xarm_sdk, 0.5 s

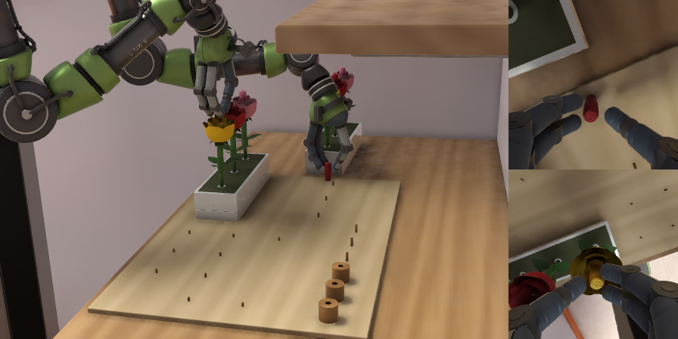R 382 68 222, 0 0 -100, -28 -96 0, 14, tips 0 -15 146, 12 15 146, -12 15 146. L 555 280 52, 0 1 -100, 88 -48 0, 21, tips 0 20 145, 12 -19 147, -12 -19 147. Base. Camera 797 -1203 546, -25 91 -32, 97 25 -4
right.set_servo_cartesian([382.0, 67.8, 222.2, 179.8, -0.1, -16.1])
right.set_gripper_position(91)
right.move_thumb(0.0, -15.4, 145.8)
right.move_index(11.5, 15.4, 146.3)
right.move_middle(-11.5, 15.1, 146.3)
left.set_servo_cartesian([554.8, 280.1, 51.5, -179.8, -0.3, 61.1])
left.set_gripper_position(144)
left.move_thumb(0.0, 19.8, 145.3)
left.move_index(11.5, -18.7, 146.7)
left.move_middle(-11.5, -18.5, 147.0)
base.move(0.0, 0.0, 0.0)

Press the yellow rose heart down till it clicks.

right.set_servo_cartesian([378.8, 67.4, 216.4, 180.1, 0.0, -16.1])
right.set_gripper_position(92)
right.move_thumb(0.0, -14.8, 146.3)
right.move_index(11.5, 15.5, 146.3)
right.move_middle(-11.5, 15.2, 146.4)
left.set_servo_cartesian([554.8, 280.0, 51.5, -179.8, -0.3, 61.0])
left.set_gripper_position(141)
left.move_thumb(0.0, 19.5, 145.4)
left.move_index(11.5, -18.3, 145.9)
left.move_middle(-11.5, -18.9, 147.1)
base.move(-0.1, 0.1, 0.0)
